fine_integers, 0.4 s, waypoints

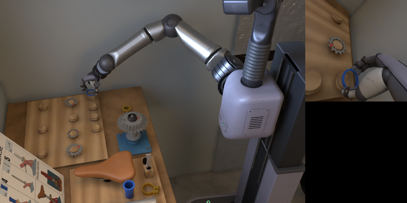R 599 -372 54, 0 0 -100, 83 -56 0, 37, tips 12 14 105, 20 64 105, 5 64 105, -8 35 52. Base. Camera 466 861 1044, -8 -75 -65, -99 12 -1
59857,-37212,5360,27716,14716,-51,3726,1235,1396,10485,2004,6365,10498,490,6400,10499,-811,3462,5166,0,0,0

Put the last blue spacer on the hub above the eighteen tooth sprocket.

53249,-26026,12924,25626,18073,-210,2226,1249,1820,10449,1975,6154,10466,491,6228,10489,-809,3414,5194,1,0,0
